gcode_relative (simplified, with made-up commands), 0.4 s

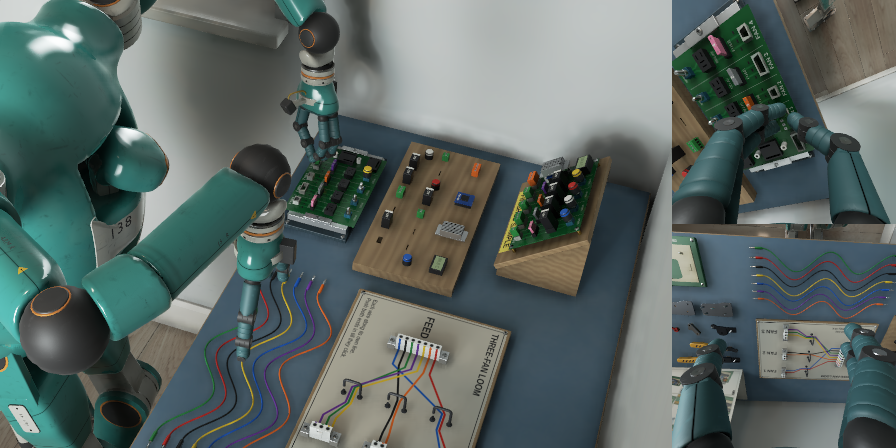R 401 -179 261, 0 0 -100, 0 100 0, 126, tips 0 -75 146, 12 74 147, -12 74 147. L 332 405 57, 6 -18 -98, -82 55 -15, 3, tips 0 12 145, 12 -6 145, -12 -11 147. Base. Camera 691 -1154 1357, -14 72 -68, 97 24 5

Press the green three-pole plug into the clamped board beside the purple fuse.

T2 G91 G1 X-0.1 Y-0.1 Z-6.6 A0.2 B-0.2 C0.0 S0.0
